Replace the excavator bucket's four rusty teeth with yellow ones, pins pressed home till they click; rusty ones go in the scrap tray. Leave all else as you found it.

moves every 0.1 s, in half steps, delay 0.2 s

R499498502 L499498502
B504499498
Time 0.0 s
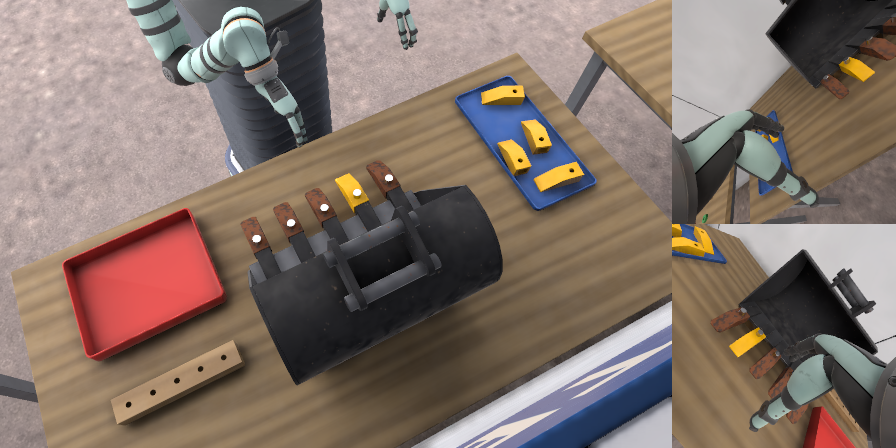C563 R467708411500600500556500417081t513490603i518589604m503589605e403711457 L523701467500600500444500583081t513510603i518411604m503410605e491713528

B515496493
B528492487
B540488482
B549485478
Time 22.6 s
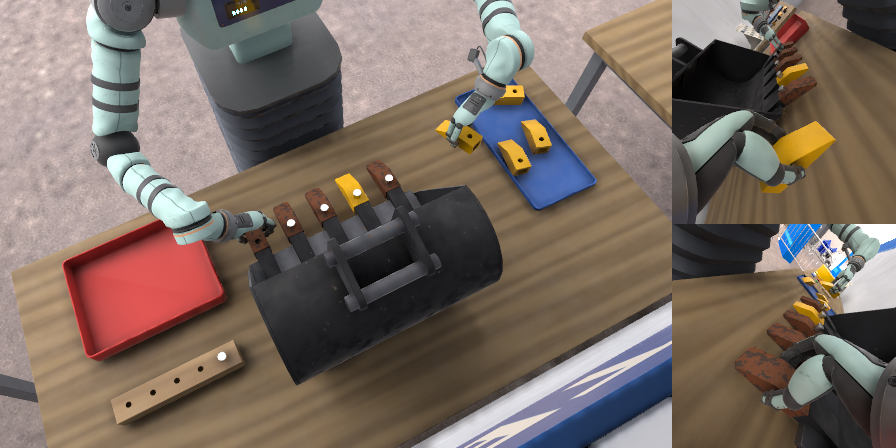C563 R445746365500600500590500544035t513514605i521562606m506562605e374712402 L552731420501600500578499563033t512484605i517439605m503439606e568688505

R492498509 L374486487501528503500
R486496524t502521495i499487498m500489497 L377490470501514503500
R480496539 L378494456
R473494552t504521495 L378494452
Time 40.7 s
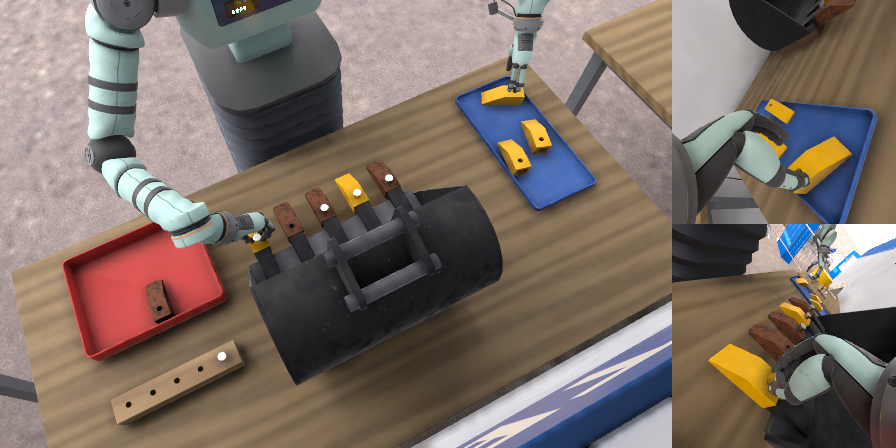C563 R447738360500600500590500544009t512527604i521548605m505550605e375707395 L597740465499600500503500600052t513493605i518428606m504429606e571642527

R497510501
hold
hold
R497508501t502511497i498495498m500495498 L498518499
R497506501t500501500i500500501m500499500 L498540499500502500500
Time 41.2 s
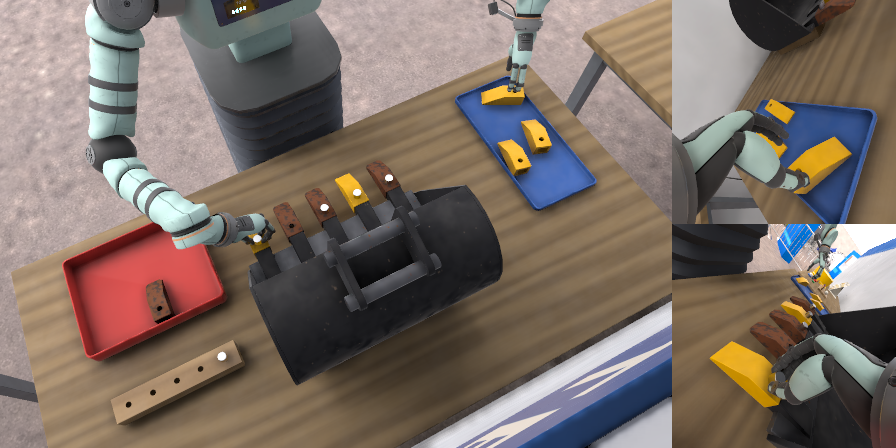C563 R447739360500600500590500544009t512527604i521548605m505549605e376707395 L597740465499600500503500600052t513493605i518428606m504429606e571642527

R498498499t500499500i500501500m500501500 L498552499
R497488501t500499500i500501500m500502500 L498556499
R502470505t500499499i500502499m500503500 L497544501
R511456513t500498500i500503500m500503500 L497528501t500499500i500502500m500503500
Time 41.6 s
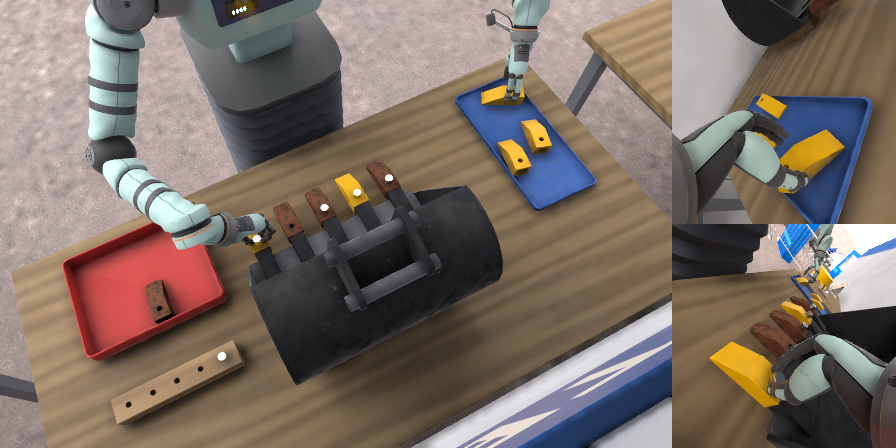C563 R447738360500600500590500544014t512524604i521550605m505551605e375707395 L597751465499600500504500600052t513493605i518428606m504429606e572654527

R531462531t500492500i500510500m500509500e513500493 L496512503t500497500i500504500m500505500
R550480549t500487500i500515500m500514500 L496502503m500505500
R556504555t500484500i500518500m501517500 L499500502t500497500i500504500m500505500
R552526550t500489500 Lt500496500i500505500m500506500
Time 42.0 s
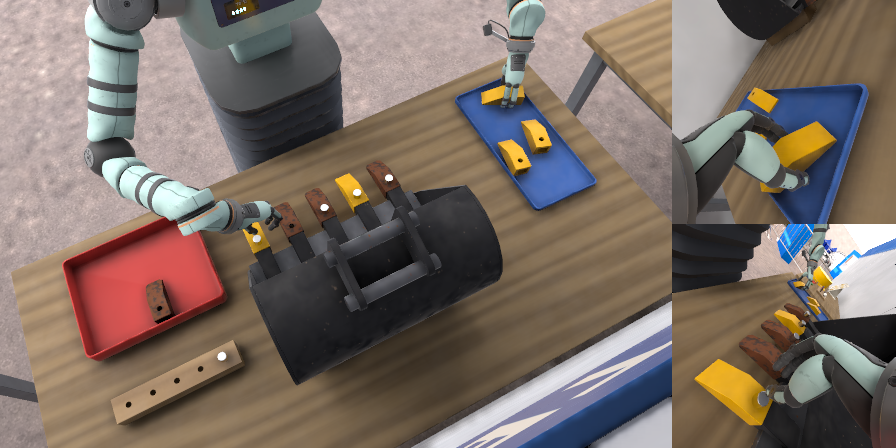C563 R454731366499600500590501544030t512518604i521559605m505560605e378707393 L597756465499600500504500600047t513491605i518431606m504433606e571658527

R532544532 Li500505500m500506500
R510554515t500509500i499496500m500496500e519530536 Lt500496500i500506500m500506500
R500546504t500509500m500495500e512524532 Lt500496500i500506500m500501500
R497532501t500507500i500495500m500495500 Lt500495499i500507499m500500499
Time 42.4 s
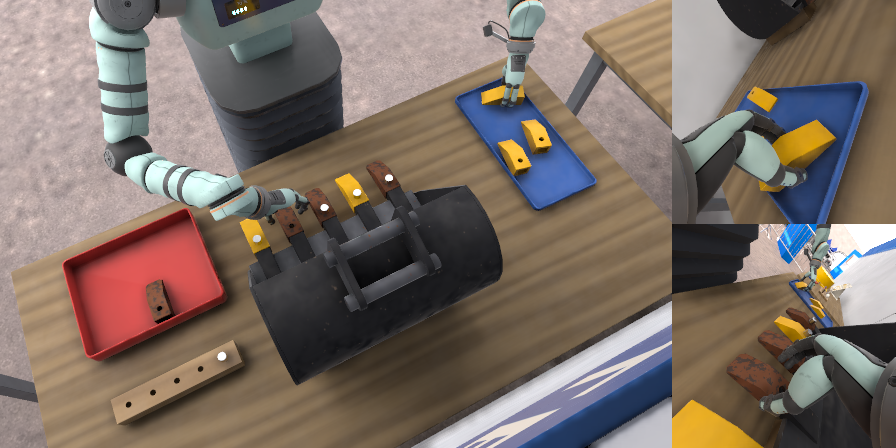C563 R462741374499600500590500544049t512509604i520570605m505570605e383713399 L597756465499600500504500600037t513487605i518437606m504438606e571658527

R497516501t500504500i500495500m500495500 Lt500496499i499504499m500504499
R499504502t500503500i500495500m500495500 L497494501t501489498i499508498m500507498
R499500502t500499500i500495500m500495500 L497486501t501481496i499513497m500509498
Rt501503500i500499500m500499500 L497474501t502479495i500514496
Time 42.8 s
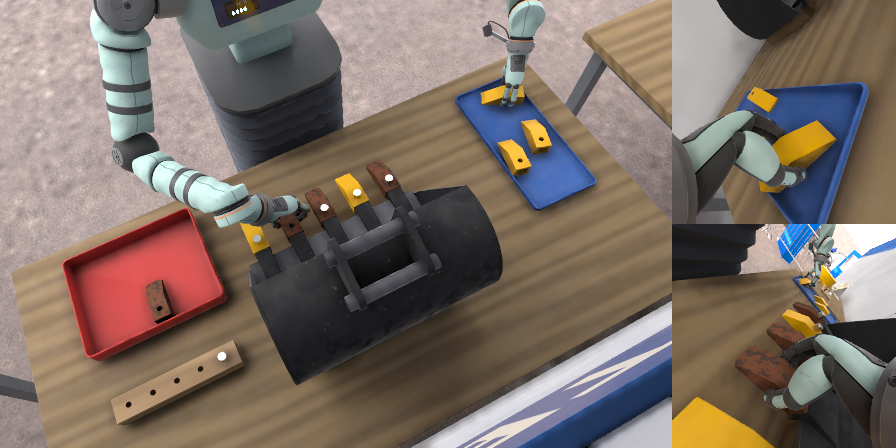C563 R462745374500600500590500544036t512515605i520564605m505564605e384714401 L597756465499600500504500600034t513486604i518439605m504439606e571658527

Rt501512498i499496499m500497499 L496450500t502478495m500509498
Rt502521496i499493499m500494498 L492432498501502498500
Rt502522494i499492498m500492497 L471426486500506500500t501478495
Rt502522494i499490498m499491497 L448432473500512500500m500508497
